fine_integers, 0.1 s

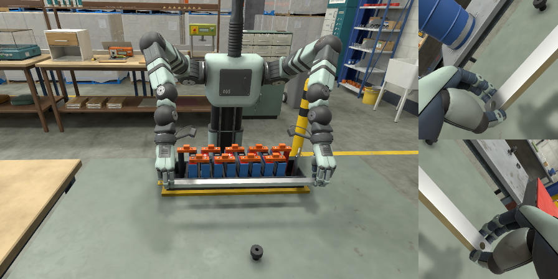R 630 -262 111, 1 0 -100, 100 -1 1, 17, tips 13 23 104, 20 52 106, 4 52 105, -8 34 49. L 633 193 110, 1 0 -100, -100 1 -1, 17, tips 12 -24 104, 20 -53 105, 5 -53 105, -9 -35 49. Base. Camera 1216 -183 572, -88 6 -47, 5 100 2
63023,-26213,11077,22233,22068,66,1659,1268,2270,10397,1980,5177,10556,448,5201,10516,-831,3398,4903,63326,19307,11006,-22088,22303,-150,1660,1233,-2409,10408,2007,-5317,10508,516,-5341,10453,-877,-3464,4870,0,0,0

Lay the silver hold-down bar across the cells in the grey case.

58511,-26373,15110,22248,22074,29,184,1494,4469,9619,1798,3996,10138,429,4245,10111,-831,3500,4731,58715,19150,15050,-22186,22209,-139,193,1542,-4607,9544,1833,-4178,10115,429,-4468,10044,-876,-3526,4735,4,-17,3
